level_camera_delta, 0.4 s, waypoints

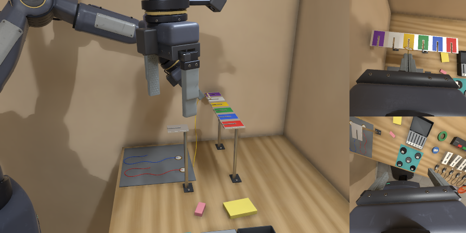R -14 158 449, 0 100 0, 50 0 -86, 110. L 67 294 850, 60 80 5, 9 0 -100, 0. Base. Camera 1331, -2 39 92, 100 4 0

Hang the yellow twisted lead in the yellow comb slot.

R500500500500500500500 L516501501500500500502 B500500500
